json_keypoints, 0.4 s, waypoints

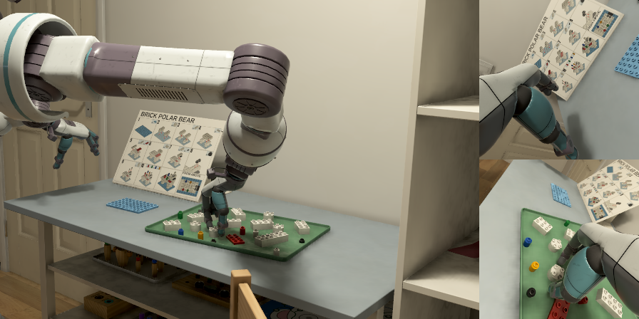R 493 -441 32, 0 0 -100, 63 77 0, 26, tips 21 26 153, 22 90 155, 8 54 93. L 680 148 142, 40 26 -88, -84 48 -24, 119, tips 22 14 152, 30 -130 154, 6 -130 154. Camera -1048 -1081 567, 92 34 -20, 35 -94 3
{"right": {"points": [492.9, -440.9, 152.5, 478.6, -459.2, 32.5, 508.0, -423.4, 32.5], "thumb": [21.4, 25.6, 152.9], "index": [22.3, 90.2, 154.7], "middle": [8.3, 54.4, 92.9]}, "left": {"points": [631.5, 116.1, 246.9, 621.1, 181.5, 125.1, 738.1, 114.2, 158.3], "thumb": [21.6, 13.5, 151.9], "index": [29.9, -129.7, 153.6], "middle": [5.8, -130.2, 154.5]}}

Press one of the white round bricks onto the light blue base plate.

{"right": {"points": [492.6, -440.7, 141.1, 478.5, -459.1, 21.1, 507.9, -423.2, 21.2], "thumb": [21.3, 25.2, 153.1], "index": [22.2, 90.5, 154.4], "middle": [8.2, 54.4, 93.3]}, "left": {"points": [631.1, 116.2, 247.1, 620.8, 181.6, 125.3, 737.8, 114.3, 158.5]}}
